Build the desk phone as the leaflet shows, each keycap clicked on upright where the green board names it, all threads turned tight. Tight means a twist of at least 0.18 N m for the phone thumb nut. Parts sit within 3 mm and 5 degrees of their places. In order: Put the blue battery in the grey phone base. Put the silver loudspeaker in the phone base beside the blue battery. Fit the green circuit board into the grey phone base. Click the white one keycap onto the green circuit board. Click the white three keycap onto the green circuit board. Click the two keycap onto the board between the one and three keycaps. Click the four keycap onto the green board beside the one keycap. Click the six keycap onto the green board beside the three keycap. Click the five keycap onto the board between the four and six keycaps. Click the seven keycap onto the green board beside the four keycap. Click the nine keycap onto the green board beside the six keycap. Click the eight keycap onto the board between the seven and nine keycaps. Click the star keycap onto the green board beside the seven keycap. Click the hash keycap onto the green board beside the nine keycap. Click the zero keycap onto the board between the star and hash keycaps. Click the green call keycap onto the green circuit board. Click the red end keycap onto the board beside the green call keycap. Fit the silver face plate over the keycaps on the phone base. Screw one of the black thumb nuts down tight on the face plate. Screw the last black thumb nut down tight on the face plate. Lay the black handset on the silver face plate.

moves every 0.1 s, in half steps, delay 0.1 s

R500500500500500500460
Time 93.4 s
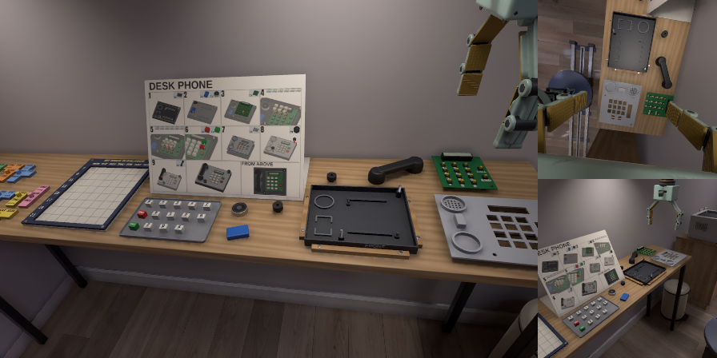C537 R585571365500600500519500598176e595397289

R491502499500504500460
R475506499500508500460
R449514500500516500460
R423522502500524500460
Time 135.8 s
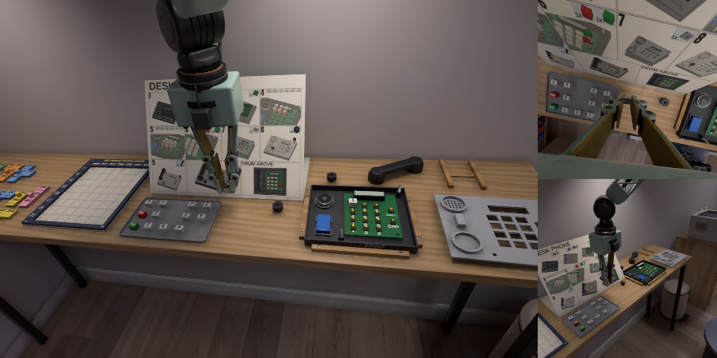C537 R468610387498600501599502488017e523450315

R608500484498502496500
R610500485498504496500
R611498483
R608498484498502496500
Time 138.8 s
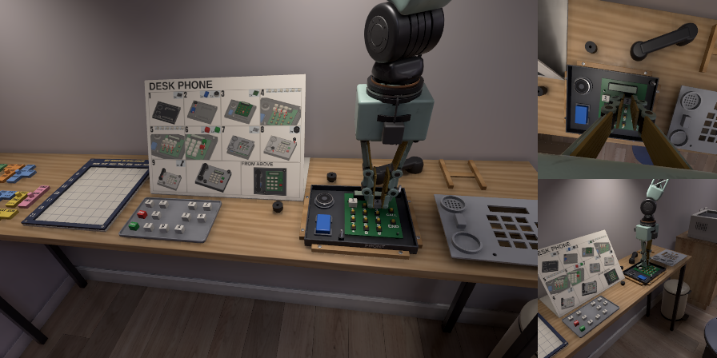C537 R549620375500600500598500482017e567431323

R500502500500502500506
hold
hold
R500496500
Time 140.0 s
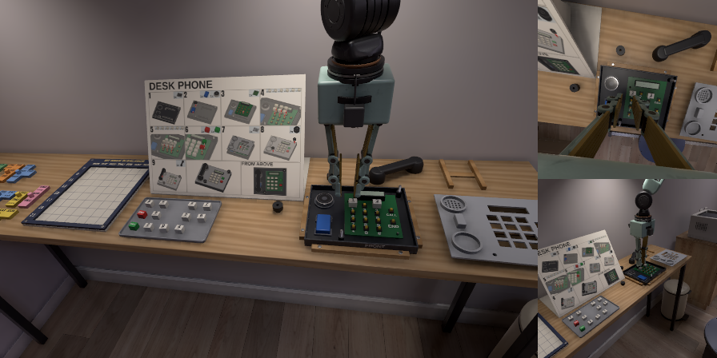C537 R529610375500600500598500481026e558427315

R387500499
R387500499
R389500500
R389502500
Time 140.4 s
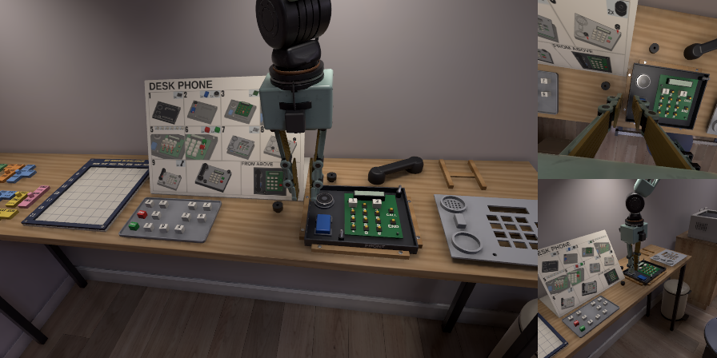C537 R506609375501600500598499482026e544431313

R389502500501498503500
R389502500
R387502499
R389500500
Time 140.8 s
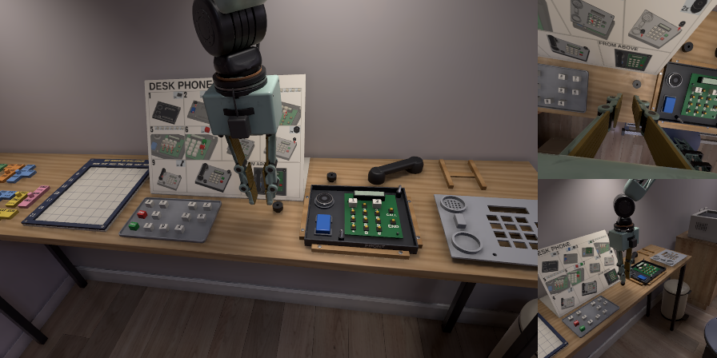C537 R482610375502600500598498482026e531438310

R389500500
R389502500
R387504499
R389502500
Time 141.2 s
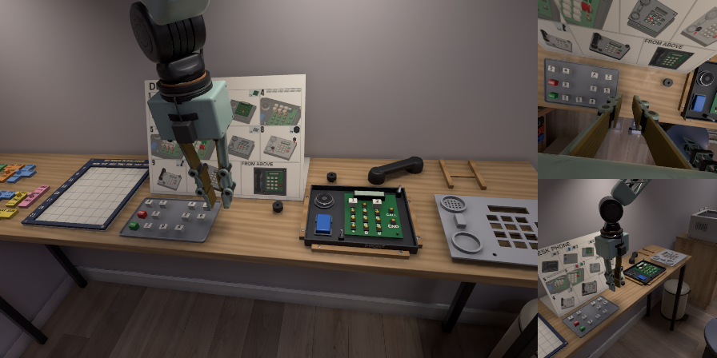C537 R459610375502600500598498482026e518447308

R389502500
R389502500
R388502502
R391506501
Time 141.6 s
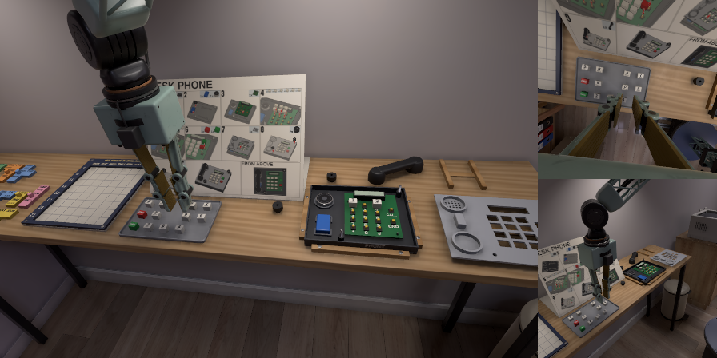C537 R436609375502600499598498482026e506458306

R402520501
R421536501501498505500
R453540501
R483532502
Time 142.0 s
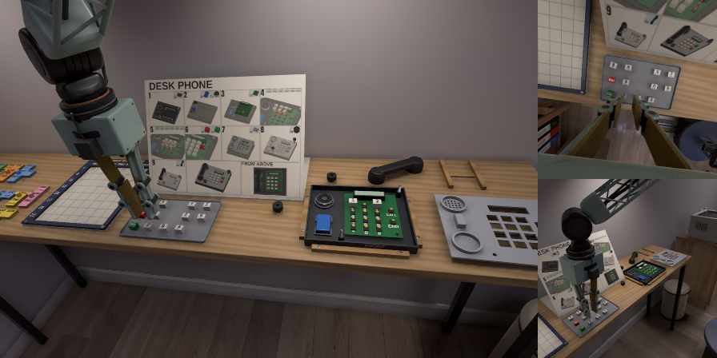C537 R417614374502600499599498483026e495474305

R499518502
hold
hold
hold
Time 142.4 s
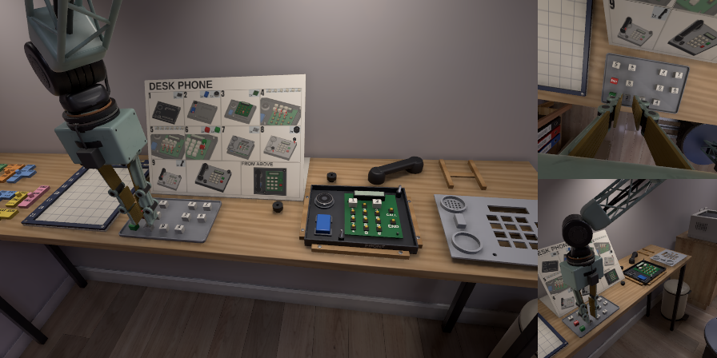C537 R416618375500600500599500483026e494477306

hold
hold
R499510502500498500500
R499518502500496500500
R499524502
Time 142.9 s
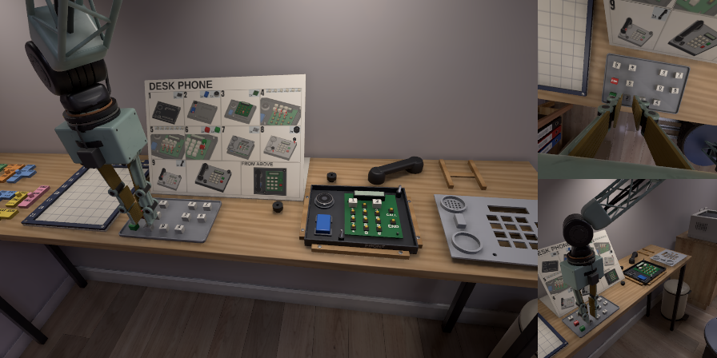C537 R416618375500600500599500484026e494477306

R500520500500498500500
R500516500
R500512500
R500506500
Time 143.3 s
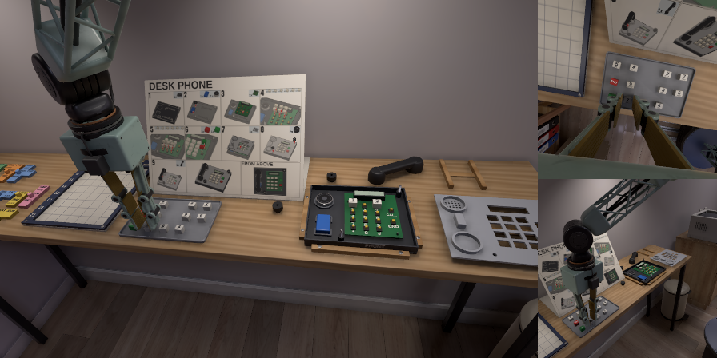C537 R416622375500600500599500485026e493480307

hold
hold
R498498499500500500487
hold
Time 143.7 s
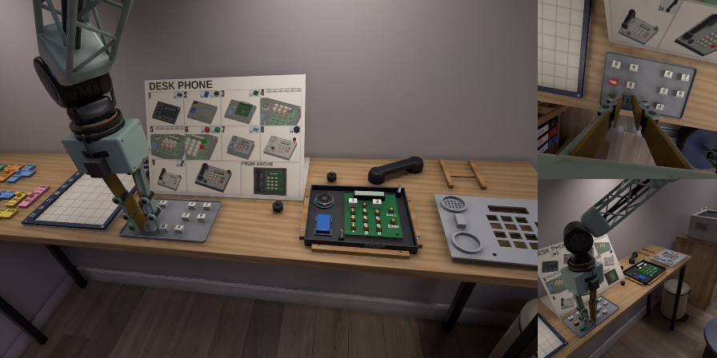C537 R416623375500600500599500485026e493481307

R500500500
hold
hold
R500500500500500500495
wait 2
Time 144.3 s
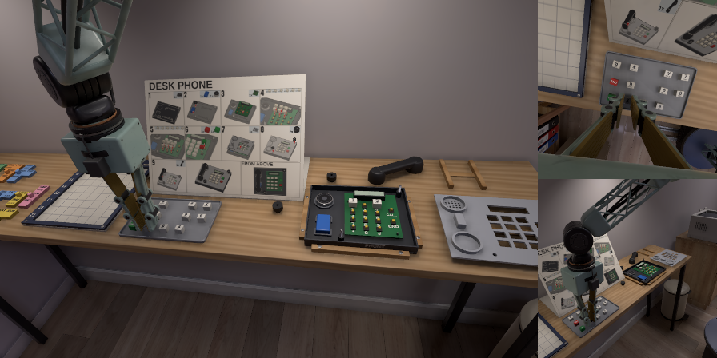C537 R416623375500600500599500485017e493480307

R500484500
R503464499
R519438499
R543432502
R575450502
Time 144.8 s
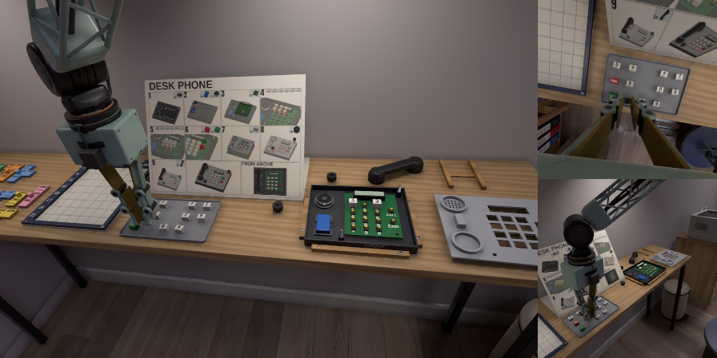C537 R417616375500600500599500485017e495475306

R600478503498502499500
R615498502
R616498500
R615498502
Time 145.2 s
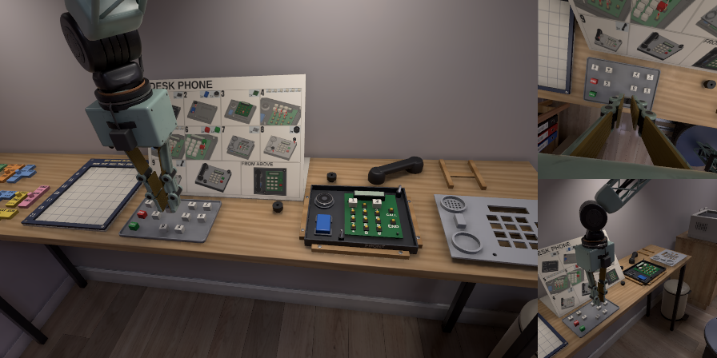C537 R436610375498600501599502485017e506458306

R615500502
R613500501499502495500
R615500502
R615500502
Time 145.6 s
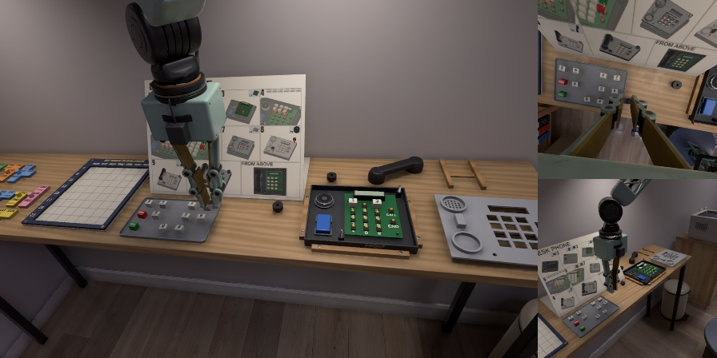C537 R460610375498600501599502484017e519446308

R615500502498502496500
R614500503
R614500503
R615500502
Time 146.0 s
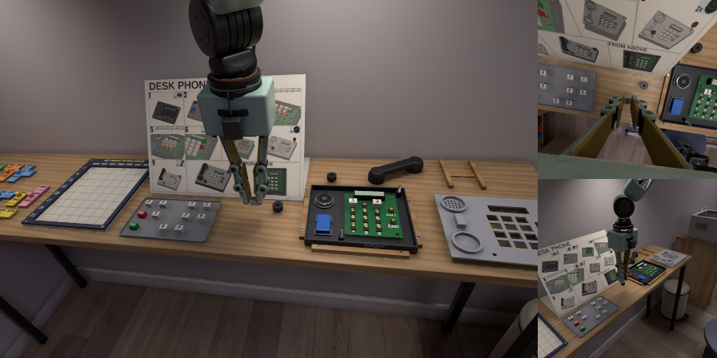C537 R484610376498600501598502483017e532438310

R615500502
R615500502
R615500502498502496500
R613500501
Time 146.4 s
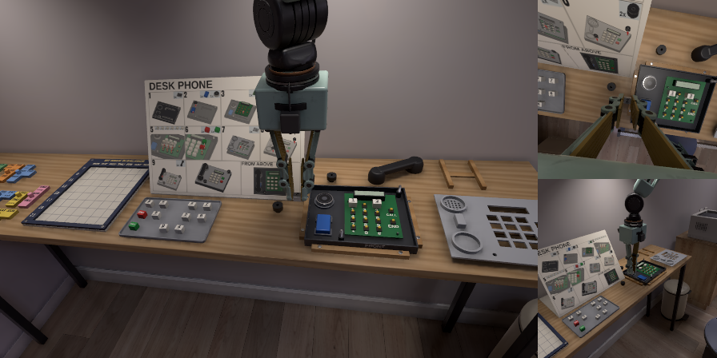C537 R508610376498600501599502483017e545431313

R615502502
R612502502500502496500
R603506502
R571516502
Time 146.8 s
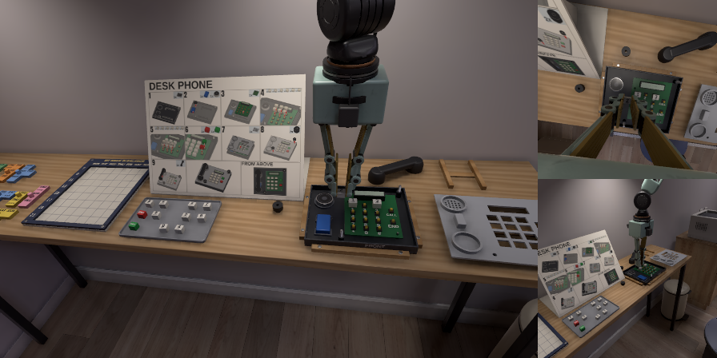C537 R532610376498600500598502482017e559427316

R540524502
R513520501
hold
hold
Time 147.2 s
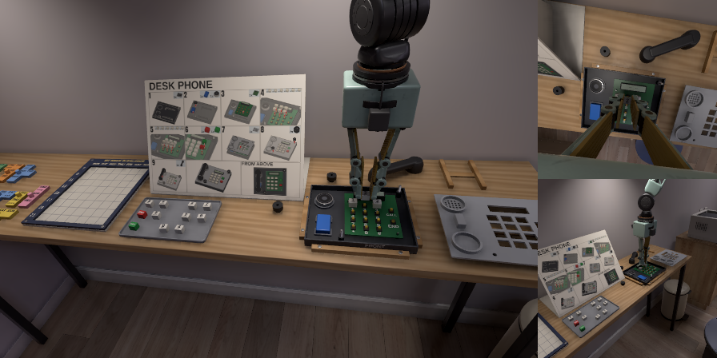C537 R542613376500600500598500481017e564428319

hold
R501510503
R501520503
R501520503
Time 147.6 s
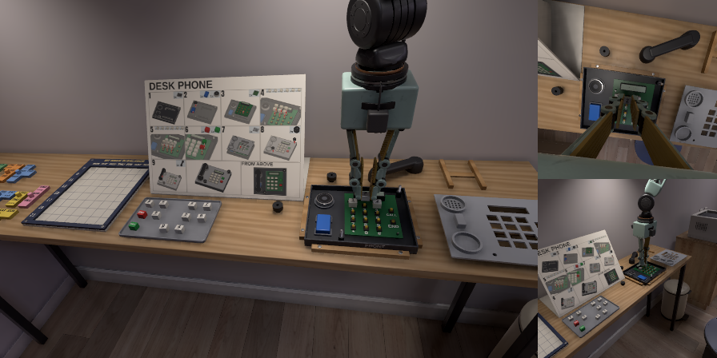C537 R542614376500600500598500481017e564428319

R500512500
R500508500
R500508500
R500506500
